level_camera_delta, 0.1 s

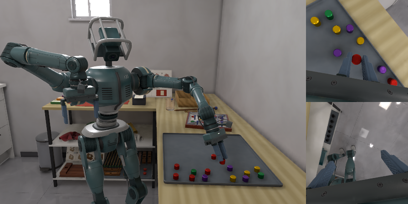R -281 291 827, 0 100 0, -81 0 -59, 110. L 317 494 885, 32 86 -39, -77 0 -63, 24. Base. Camera 583, 0 26 96, 100 -1 0

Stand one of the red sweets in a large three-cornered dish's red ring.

R500500500 L511482547500496500499 B500500500
